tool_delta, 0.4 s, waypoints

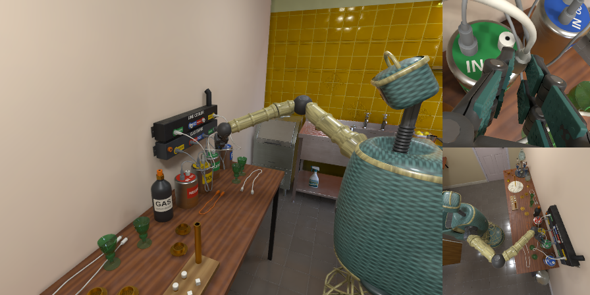R -16 548 1482, -16 70 70, 97 -2 23, 15. Base. Camera 804, 0 35 94, 100 -1 0

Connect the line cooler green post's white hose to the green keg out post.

R498500501500500500485
